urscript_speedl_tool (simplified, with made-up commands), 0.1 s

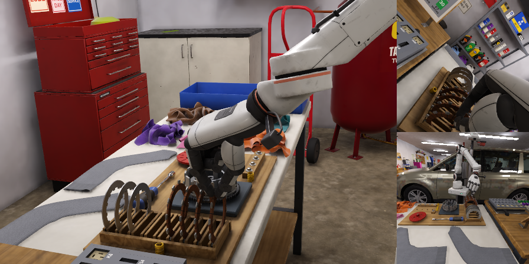R 18 364 777, -1 96 28, -93 -11 36, 0, tips 22 58 175, 24 76 178, 9 61 96, -14 57 86, -30 57 78. Base. Camera 506, -1 30 95, 100 4 0

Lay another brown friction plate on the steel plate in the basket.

speedl(in_tool([-0.027, 0.013, -0.088, 0.00, 0.00, 0.00]), a=5)
rq_move(254)
set_thumb([0.000, 0.000, 0.000])
set_index([0.000, 0.000, 0.000])
set_middle([0.000, -0.001, -0.011])
set_ring([-0.004, 0.001, -0.012])
set_little([-0.001, 0.004, -0.010])
set_base([0.000, 0.000, 0.00])
